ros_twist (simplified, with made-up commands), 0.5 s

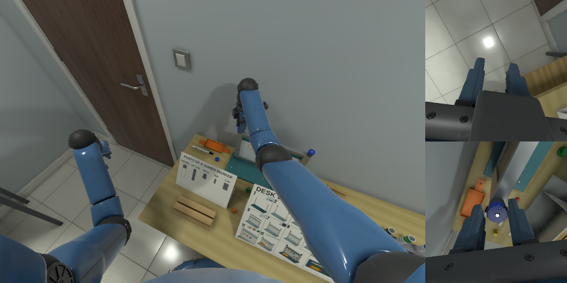R 703 -136 275, -1 0 -100, -98 -18 1, 33. L 554 488 240, 30 24 -92, 47 -88 -7, 32. Base. Head 0 52. Camera 106 0 918, 62 0 -78, 0 -100 0

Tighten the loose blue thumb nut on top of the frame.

right_twist: {linear: {x: 0.000, y: 0.000, z: -0.001}, angular: {x: 0.00, y: -0.01, z: -0.20}}
right_gripper: {position: 0.017}
left_twist: {linear: {x: 0.000, y: 0.000, z: 0.000}, angular: {x: 0.00, y: 0.00, z: 0.00}}
left_gripper: {position: 0.032}
cmd_vel: {linear: {x: 0.000, y: 0.000}, angular: {z: 0.000}}
head: {pan: 0.00, tilt: 0.00}
